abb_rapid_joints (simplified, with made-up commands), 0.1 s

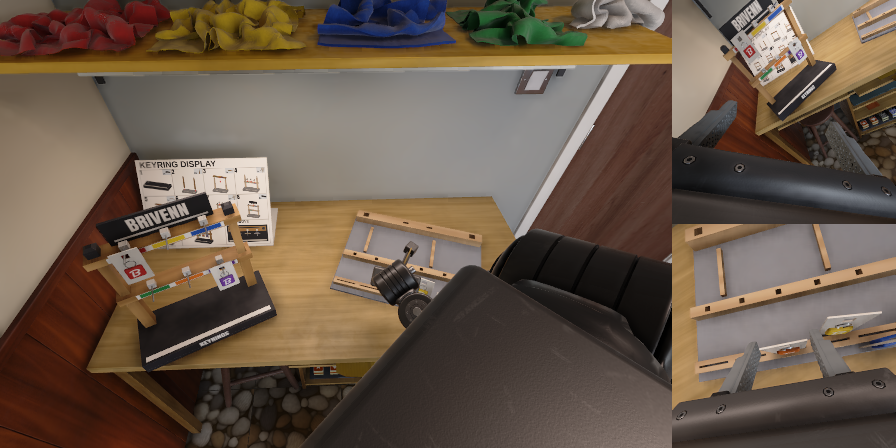R joints -17 36 -15 108 41 -76 -130, 353 -528 89, 29 -53 -80, -88 -47 0, 61. L joints -27 34 -24 139 -5 -26 150, 341 138 267, 75 -59 -30, -59 -41 -69, 110. Torso joints 927. Base. Head -45 46. Camera 107 -57 825, 49 -49 -72, -71 -71 0
T_ROB_R: MoveAbsJ [-17.1,35.9,-15.2,108.5,41.2,-75.7,-130.4], v10, fine, tool0;
T_ROB_R: g_MoveTo 61.2;
T_ROB_L: MoveAbsJ [-27.3,33.8,-23.9,139.2,-5.1,-26.0,150.2], v10, fine, tool0;
T_ROB_L: g_MoveTo 110.0;
Set_torso [927.4];
Set_base [0.0,0.0,0.0];
Set_head [-45.1,45.7];

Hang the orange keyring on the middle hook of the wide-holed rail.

T_ROB_R: MoveAbsJ [-17.0,36.2,-15.6,108.4,41.1,-75.8,-129.8], v20, fine, tool0;
T_ROB_R: g_MoveTo 49.2;
T_ROB_L: MoveAbsJ [-27.4,33.9,-23.9,139.1,-5.1,-25.8,150.2], v10, fine, tool0;
Set_base [-0.1,0.0,0.0];
